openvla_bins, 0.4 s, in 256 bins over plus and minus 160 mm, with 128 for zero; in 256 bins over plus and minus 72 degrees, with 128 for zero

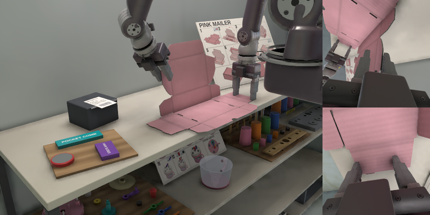R 319 -51 1197, 3 93 36, -68 -25 69, 66. L 10 -101 999, 41 56 72, -88 2 48, 27. Base. Camera 404, -3 -93 -36

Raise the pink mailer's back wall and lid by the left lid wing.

128 128 128 128 128 128 179 107 129 114 126 133 134 72 128 128 128
